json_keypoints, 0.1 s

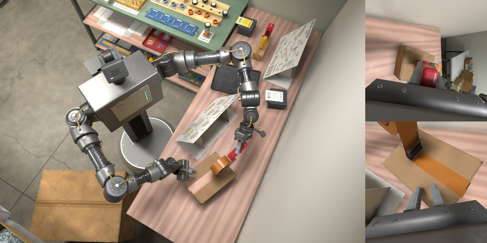R 555 66 910, 40 48 -78, 77 -64 0, 25. L 631 296 1098, 42 -57 -70, 0 -78 63, 22. Base. Camera 753 -124 2342, -32 22 -92, 60 80 -2
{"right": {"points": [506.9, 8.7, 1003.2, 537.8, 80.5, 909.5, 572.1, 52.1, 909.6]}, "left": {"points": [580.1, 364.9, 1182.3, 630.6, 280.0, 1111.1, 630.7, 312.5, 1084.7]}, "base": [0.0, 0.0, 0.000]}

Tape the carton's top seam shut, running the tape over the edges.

{"right": {"points": [508.4, 9.7, 998.2, 539.2, 81.5, 904.4, 573.5, 53.0, 904.4]}, "left": {"points": [578.9, 406.1, 1169.9, 630.0, 328.6, 1093.1, 630.1, 344.5, 1080.0]}}
